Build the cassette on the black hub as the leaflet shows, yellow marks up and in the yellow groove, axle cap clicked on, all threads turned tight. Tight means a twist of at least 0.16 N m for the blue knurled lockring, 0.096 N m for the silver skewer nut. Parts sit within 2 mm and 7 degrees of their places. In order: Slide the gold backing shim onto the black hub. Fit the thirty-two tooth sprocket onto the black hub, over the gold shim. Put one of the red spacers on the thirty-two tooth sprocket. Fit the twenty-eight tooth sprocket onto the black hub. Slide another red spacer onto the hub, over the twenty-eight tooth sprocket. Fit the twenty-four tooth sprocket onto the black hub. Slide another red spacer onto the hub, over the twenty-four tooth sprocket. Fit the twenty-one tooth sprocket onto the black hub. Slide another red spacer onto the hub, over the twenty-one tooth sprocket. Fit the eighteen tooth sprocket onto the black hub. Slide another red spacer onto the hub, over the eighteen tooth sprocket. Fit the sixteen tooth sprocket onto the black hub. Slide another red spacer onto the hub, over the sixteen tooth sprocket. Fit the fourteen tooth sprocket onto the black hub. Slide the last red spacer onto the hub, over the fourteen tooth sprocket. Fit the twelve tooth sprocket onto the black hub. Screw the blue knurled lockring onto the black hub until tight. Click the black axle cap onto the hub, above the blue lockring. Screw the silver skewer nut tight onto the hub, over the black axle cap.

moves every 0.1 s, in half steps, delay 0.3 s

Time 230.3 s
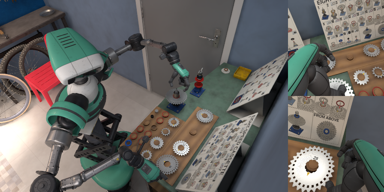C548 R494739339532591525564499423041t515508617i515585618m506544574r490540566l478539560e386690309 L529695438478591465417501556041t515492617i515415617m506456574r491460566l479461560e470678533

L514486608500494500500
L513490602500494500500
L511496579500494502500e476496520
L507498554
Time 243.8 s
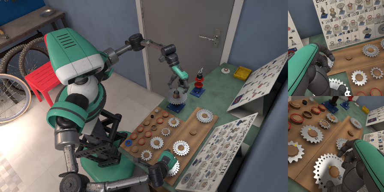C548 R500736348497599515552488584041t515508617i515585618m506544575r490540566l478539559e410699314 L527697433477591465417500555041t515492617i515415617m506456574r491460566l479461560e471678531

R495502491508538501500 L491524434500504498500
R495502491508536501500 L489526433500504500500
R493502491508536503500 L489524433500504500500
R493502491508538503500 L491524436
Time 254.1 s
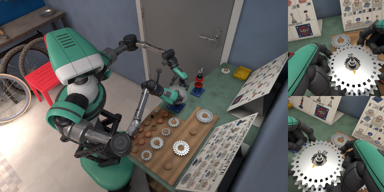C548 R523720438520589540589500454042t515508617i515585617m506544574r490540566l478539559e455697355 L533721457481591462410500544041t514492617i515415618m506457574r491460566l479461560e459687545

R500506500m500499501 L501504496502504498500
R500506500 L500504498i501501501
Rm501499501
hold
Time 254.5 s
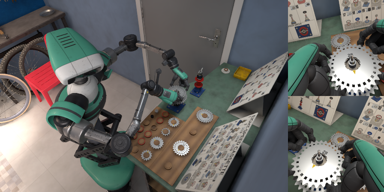C548 R523721438523589541588499453041t515509617i515586618m506544574r490540566l478539559e454697355 L533721457481591463411500546041t515492617i515414617m506457574r491460566l479461560e459687545

R500500502m501500501
hold
Rt500499500m500501501 L498500498
R500508502i502498499 L498508498m500499502
R498518500 L500516500
R495516493 L503514509
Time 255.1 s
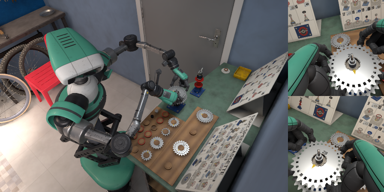C548 R523722438523589541588499452040t515509617i515585618m507543574r490540566l478539559e454697355 L533722457482591464411501546040t515491617i515415618m506457574r491460566l479461560e459687545

R492504487i501499500 L507506517
R491500480500500500500t499500500m499500501 L510500522m500500501
R491498480i499501501m499500500 L510498522i499500499m500501499
R494486487t499501500m500500499 L508484513t499500500
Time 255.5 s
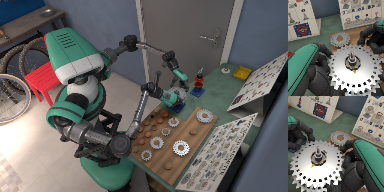C548 R523724438522589541588500452041t515508617i516585617m507543574r490540566l478539559e454699354 L533724457482591464411501546041t515492617i515415618m506456575r491460566l479461560e459688545

R497468495i499501500 L503466507
R500450498e506472501 L500450500i500499500
R500442500e508466503 L498444500
R500450500 L498452500
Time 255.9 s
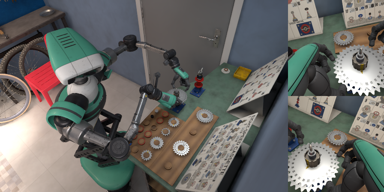C548 R521723434522588541588500453041t515508617i516585618m506544575r490540566l478539559e452699351 L535723461481591464411500546040t516491617i515415618m506457575r491460566l479461560e458688546

R500466500 L500466500
R500482500 L500482500
hold
hold
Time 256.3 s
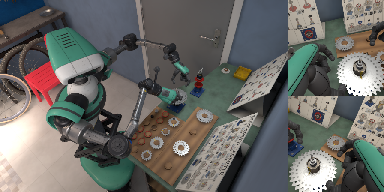C548 R521714434523588541588499453041t515509617i515585618m506544574r490540566l478539559e454693351 L535714461482591464411501546040t516491617i515415618m506457575r491460566l479461560e459686545

hold
Rt500499500i500501501m500500501
Rt501495504i501506505m499501512
Rt501488506i504514507m498513534
Rt497484505i507517505m499543547
Rt499485502i506513501m501557536 L500498500
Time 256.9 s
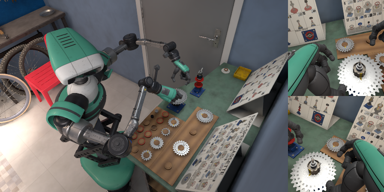C548 R521711434523588541588499453041t515509617i515585618m506544574r490540566l478539559e454693352 L535711461481591464411500546040t516491617i515415618m506457575r491460566l479461560e459685545

Rt502492501i505505500m502548516
Rt502496500i502502500m501523502
Rm500509500
Rm500504500
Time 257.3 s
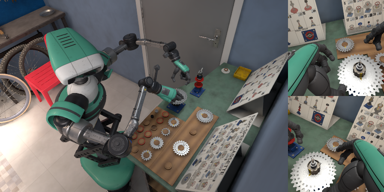C548 R521711434522588541588499453085t513492623i521604625m505580623r490540566l478539559e454693352 L535711462481591464411500546040t516491617i515415618m506457575r491460566l479461560e459685545

R497498495500496500500t499506501i500495501m500494500 L500496500
R489494490498488498500t499511501i501490500m500489499 L500492500
R479494478494478497500t500511501i501490500m500489500 L500488502
R469496466493470495500t500512500i500493499m500489500 L498486502
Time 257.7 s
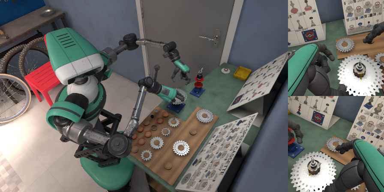C548 R521711434522588541588499453096t516488623i523604625m506605626r490540566l478539559e454693352 L535711461481591464411500546040t516491617i515415618m506457575r491460566l479461560e459685545

R462498459493464495500t500511500i500492499m500488500 L498486502
R461498457493462495500t500511500i500489500m500489500 L500486500
R461498457493462495500t500508500i500495500m500497500 L500486502
R461498457491462492500t500501500i500499500m500499500 L500486502e500490500
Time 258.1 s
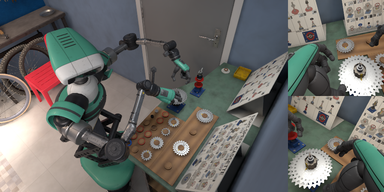C548 R517710430519589541594496465077t515501625i524592626m506593625r490540566l478539559e450693345 L535709462481591463411500546040t516491617i515415618m506457575r491460566l479461560e460685545

R458500459491460492500t500501500i500499500m500499500 L499486504
R458500459493460495500t501512499i499492500m500492499r500500499l501500499e444494448 L499484508
R461498457493462495500t500501500i500498500m500498500r500500501l501500500 L498482512
R461498457493462495500t500505500i500497500m500497500r500501500 L500480514
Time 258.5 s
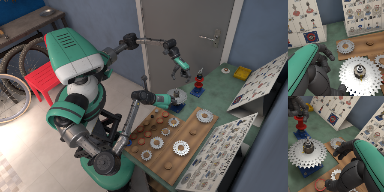C548 R508710421512591539599490492058t515512625i524585625m506584625r490540566l478539559e440695332 L535706462481591464411500546040t516491617i515415618m506457575r491460566l479461560e460684545

R461498457491462494500t499495500i501502500m500502500r500500501l500500501 L500480514
R461500457491462494500t500497500 L500480514
R460498459493462495500i500501500 L499482516
R460500459493462495500 L499482516
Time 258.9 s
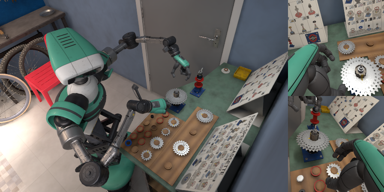C548 R500710412506593537597486520050t515516624i523581625m506580625r490540566l479539559e428694322 L535703464481591464411500546040t516491617i515415618m506457575r491460566l479461560e459682545

R462500459491462494500 L498482514498502500500
R464502461491460494500 L498482514
R466504464491460494500 L499484516
R471506469491462494500 L501484518
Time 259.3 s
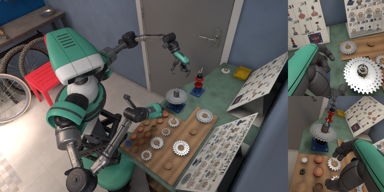C548 R492710405501595533589484543053t515513624i524581625m506581625r490540566l479539560e417693316 L535700467482591463411501546040t516491617i515415618m506457575r491460566l479461560e458682546

R474508473493462495500 L499486518
R477508478493460495500 L499486518
R481508481493464495500 L500488514
R486508486492472497500 L500488512
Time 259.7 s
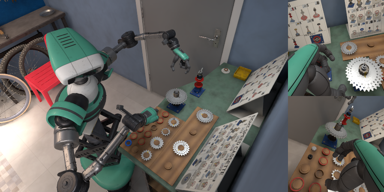C548 R484711396497597525570484569053t515513624i524581625m506581625r490540566l479539560e410693313 L535696470481591463412501547040t516491617i515415618m506457575r491460566l479461560e457681547

R489508490494478497500 L498492510
R491508492494480497500 L499492508
R486514487494476497500 L500492510
R477526478493470495500e488498496 L500490512
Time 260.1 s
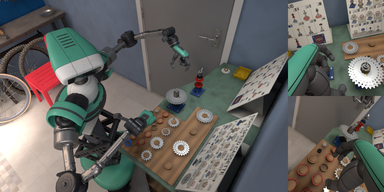C548 R480712392496598520550485585053t515513624i524581625m506581625r490540566l479539560e409694313 L535693474481591463412501547040t516491617i515415618m506457575r491460566l479461560e457681547

R472536473493466495500 L500490512
R476542476491464494500 L498490510
R481548483491462494500 L499492508
R486552489491462494500 L499494508
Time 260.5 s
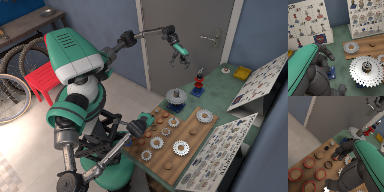C548 R476716389495599515534488593053t515513624i524581625m506581625r490540566l479539560e408695313 L535692476481591463412501547040t516491617i515415618m506457575r491460566l479461560e456680548

R489554492491462494500 L501494508
R493554495493464495500 L501494508
R496544497493470495500 L499494506
R498534500495478495500 L499494508
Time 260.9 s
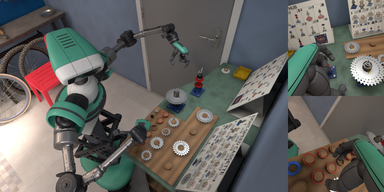C548 R472725385497600508507493599053t515513624i524581625m506581625r490540566l479539560e408697313 L534690478481591463412501547040t516491617i515415618m506457575r491460566l479461560e456680548

R498520502496486497500 L499494506
hold
R500500500
R500500500500500500500
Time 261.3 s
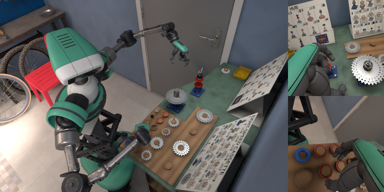C548 R471735384499600502485498599053t515513624i524581625m506581625r490540566l479539560e411701314 L534689479481591463412501547040t516491617i515415618m506457575r491460566l479461560e456680548

R500500500
R498506500
R498518498
R496528497
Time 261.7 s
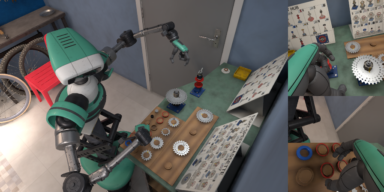C548 R471736384500600502483498598053t515513624i524581625m506581625r490540566l479539560e411701315 L534689479481591463412501547040t516491617i515415618m506457575r491460566l479461560e455680548

R496526497
R498520498
R498516500
R500512500
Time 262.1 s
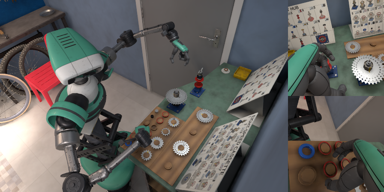C548 R471739384499600502483498598053t515513624i524581625m506581625r490540566l479539560e411702315 L534689479481591463412501547040t516491617i515415618m506457575r491460566l479461560e456680548

hold
R500500500
hold
hold
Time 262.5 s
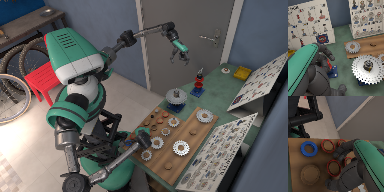C548 R471743383499600502483498598053t515513624i524581625m506581625r490540566l479539560e410703315 L534689479481591463412501547040t516491617i515415618m506457575r491460566l479461560e456680548

Rt500506500i500494500m500495500
Rt500511500i500489500m500489500
Rt500503500i500499500m500499500
Rt500507499i500497500m500498500r500500498l500500498
Rt500499500i500496500r500500499l501500500
Rt500502500i500496500l501500500
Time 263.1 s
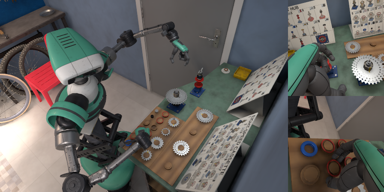C548 R471743383499600502483498598039t515520625i524574626m506574625r490540566l479539560e410703315 L534689479481591463412501547040t516491617i515415618m506457575r491460566l479461560e456680548

Rt500505499i500496499m500496499r500500499l500500499
Rt501510498m500496499r500500497l500500497
Rt501505499i500499500m500498500
Rt501505499i499498500r500500497l501501497
Rt500505499m500497499r500500497
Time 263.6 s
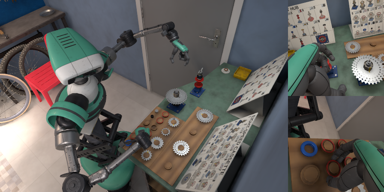C548 R471743383500600502483498598038t515520624i524572626m506574625r490540565l479539559e410703315 L534689479481591463412501547040t516491617i515415618m506457575r491460566l479461560e456680548

Rt500507499i499495499m500495499l501501498
Rr500500497l500500498
Rt500508499l500500498
Rr500501497l500500498
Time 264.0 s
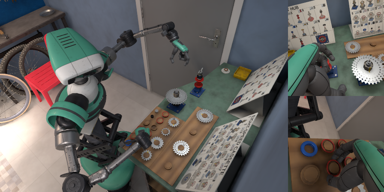C548 R471743383500600502483498598037t516522624i524573626m506574625r490540561l479540555e410703315 L534689479481591463412501547040t516491617i515415618m506457575r491460566l479461560e456680548

R500496502l500501498 L500496502
R498486502500500498500t500509498e497494504 L498484502e500494498
R498474500i500495499r499501499e495488507 L498470502e501486496
R498462500m500495499l500501499e494480511 L496458499e501476492
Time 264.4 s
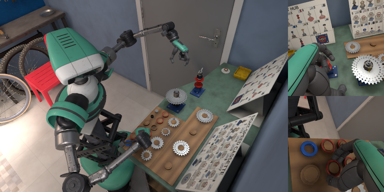C548 R471743383500600502483498598036t515522624i523572625m506573625r491540558l479540553e410703315 L534689479481591463412501547040t516491617i515415618m506457575r491460566l479461560e455680548

R498454502r499501499e496476513 L496452499e502472490
R500444502t501510499r500502499e498470514 L498444500498500500500e504468488
R500448500498500500500t501510498e498468512 L500450500e502468488
R500456500e496468512 L502458502e502468490
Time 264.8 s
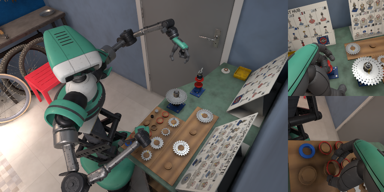C548 R471739383501600502483498598036t515522624i524572625m506573625r490541557l479541551e409701316 L534684480481591463412501547040t516491617i515415618m506457575r491460566l479461560e456677547

R500460500e496468512 L500460500e499464492
R500458500e496466512 L500458500e499462492
R498458500e496464510 L500456500e500464490
R500458500t501511498e496464510 L500458500e499464492
